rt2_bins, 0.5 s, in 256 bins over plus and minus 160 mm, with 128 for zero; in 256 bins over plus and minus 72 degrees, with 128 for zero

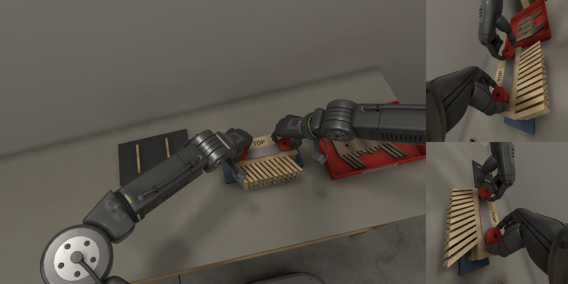R 556 -64 120, -1 -1 -100, 65 76 -1, 19, tips 14 18 104, 13 62 106, 6 37 53, -8 34 49, -18 34 44. L 555 57 120, -1 1 -100, -65 76 2, 18, tips 13 -18 104, 13 -61 105, 5 -37 55, -8 -33 50, -17 -33 45. Base. Camera 268 114 814, 44 2 -90, -19 -97 -11

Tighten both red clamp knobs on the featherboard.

0 128 129 128 128 128 35 243 128 129 128 128 126 127 128 128 128 128 129 127 128 129 127 128 128 127 128 128 35 244 128 128 128 128 127 128 128 127 127 127 127 127 128 127 127 128 128 128
